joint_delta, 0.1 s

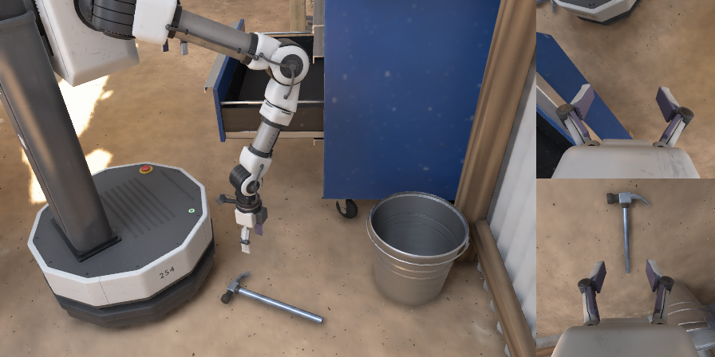R joints 66 27 100 -20 33 58, 224 -407 276, 0 0 -100, 91 41 0, 65. L joints 120 12 113 0 -19 0, 436 278 573, -19 -14 -97, -18 98 -10, 96. Torso joints 425. Camera -304 -1215 1237, 47 64 -61, 77 -64 -7

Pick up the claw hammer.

L499501501499501500500 T475
